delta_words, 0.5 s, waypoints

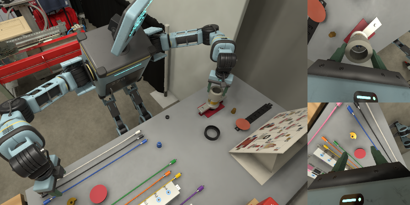R -374 703 209, 0 100 0, -15 0 99, 70. L 316 742 688, 0 100 0, -92 0 40, 71. Base. Camera 884, -3 77 64, 100 4 0

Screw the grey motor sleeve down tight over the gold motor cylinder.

R right 0 tipaway 0 L down 18 away 1 close 10 B500500500
